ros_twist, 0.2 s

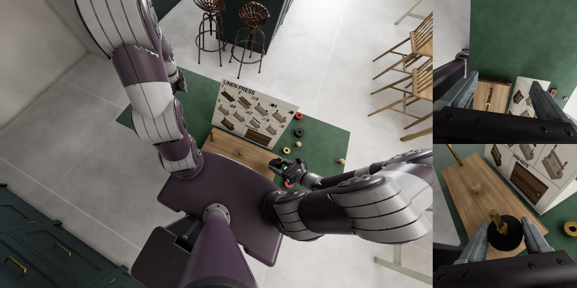R 281 -167 133, 30 68 -67, 91 -41 -1, 58. L 306 383 309, 0 0 -100, 100 1 0, 92. Base. Camera -9 25 856, 32 16 -93, 45 -89 0

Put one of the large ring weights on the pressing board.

right_twist: {linear: {x: -0.002, y: 0.004, z: -0.024}, angular: {x: 0.00, y: 0.00, z: 0.00}}
right_gripper: {position: 0.048}
left_twist: {linear: {x: 0.000, y: 0.000, z: 0.000}, angular: {x: 0.00, y: 0.00, z: 0.00}}
left_gripper: {position: 0.092}
cmd_vel: {linear: {x: 0.000, y: 0.000}, angular: {z: 0.00}}
